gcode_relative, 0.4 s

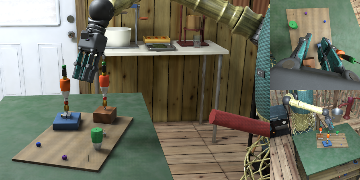R 881 79 221, 30 31 -90, 73 -69 1, 29. Camera 857 1236 531, -12 -95 -30, -99 13 0

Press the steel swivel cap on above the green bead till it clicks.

G91 G1 X-29.3 Y35.7 Z-75.7 A-6.1 B5.9 C14.2 S29.3
